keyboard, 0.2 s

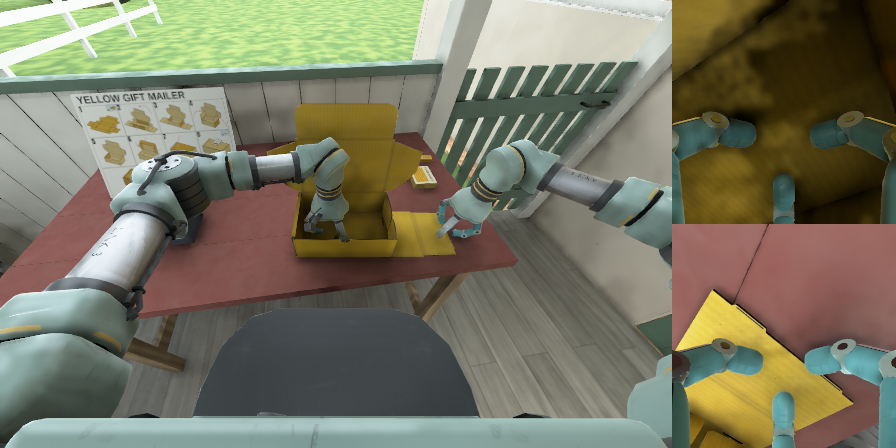R 309 499 413, -21 98 6, 18 10 -98, 36, tips 0 -26 133, 23 13 133, -23 13 133. L -12 510 416, 2 100 1, -100 2 -1, 47, tips 0 30 132, 28 -16 132, -28 -16 132. Base. Head 0 49. Camera 513, 0 75 66, 100 0 0

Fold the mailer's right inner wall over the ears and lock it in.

R> a2 f4 e1 z2 L> z5 middle 1 1 1
